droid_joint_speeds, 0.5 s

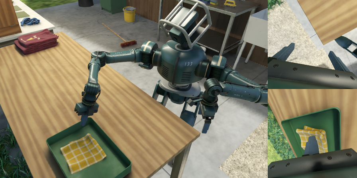R joints 96 49 -94 81 -105 79 -32, 605 -346 117, 35 -17 -92, -84 39 -39, 0. L joints 104 53 -82 113 105 -104 -8, 397 219 198, 0 0 -100, -94 -34 0, 110. Torso joints 304. Base. Camera 1139 209 926, -70 -34 -62, -44 90 0

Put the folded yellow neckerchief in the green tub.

[0.00, 0.12, 0.00, 0.08, -0.02, 0.01, 0.03, 1.00, 0.00, 0.00, 0.00, 0.00, 0.00, 0.00, 0.00, 0.00, 0.000, 0.000, 0.000, 0.072]
